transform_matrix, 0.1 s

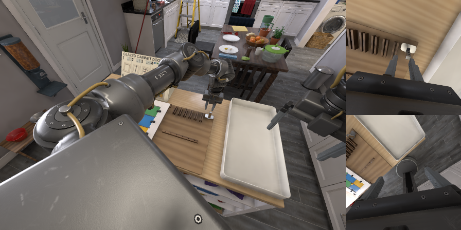R 457 -25 1305, 0 0 -100, 0 -100 0, 110. L 657 332 994, -1 0 -100, 52 -86 0, 30. Base. Head 48 50. Camera 102 57 1612, 43 48 -77, 74 -67 0
right matrix: 1.000 0.000 0.000 0.457 0.000 -1.000 0.000 -0.025 0.000 0.000 -1.000 1.305; gripper: 0.110
left matrix: 0.856 0.517 -0.006 0.657 0.517 -0.856 0.000 0.332 -0.005 -0.003 -1.000 0.994; gripper: 0.030
base: 0.000 0.000 0.000
head: 0.839 0.872

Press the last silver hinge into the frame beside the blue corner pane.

right matrix: 1.000 0.000 0.000 0.456 0.000 -1.000 0.000 -0.025 0.000 0.000 -1.000 1.305
left matrix: 0.873 0.487 -0.003 0.664 0.487 -0.873 -0.003 0.320 -0.004 0.001 -1.000 0.987
head: 0.837 0.872
